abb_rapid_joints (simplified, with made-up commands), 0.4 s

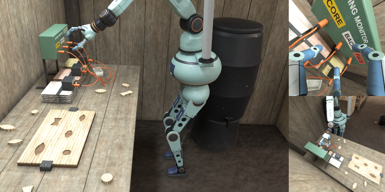R joints -23 33 95 84 -25 -6, 683 182 1066, 79 -10 -61, 20 -89 40, 83, tips 0 -49 147, 44 26 147, -42 24 147. Torso joints 310. Base. Camera 326 1684 1529, -3 -88 -47, -100 2 3
MoveAbsJ [-23.0,33.5,95.2,83.9,-25.0,-6.1], v10, fine, tool0;
g_MoveTo 83.2;
Set_thumb [0.0,-48.7,146.6];
Set_index [44.4,25.5,147.0];
Set_middle [-42.4,24.3,146.8];
Set_torso [310.1];
Set_base [0.0,0.0,0.0];

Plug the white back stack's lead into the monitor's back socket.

MoveAbsJ [-26.4,21.7,109.9,80.8,-26.4,-1.4], v300, fine, tool0;
g_MoveTo 81.7;
Set_thumb [0.0,-49.0,146.0];
Set_index [42.3,25.0,146.8];
Set_middle [-42.4,24.5,146.4];
Set_base [0.1,0.0,0.0];
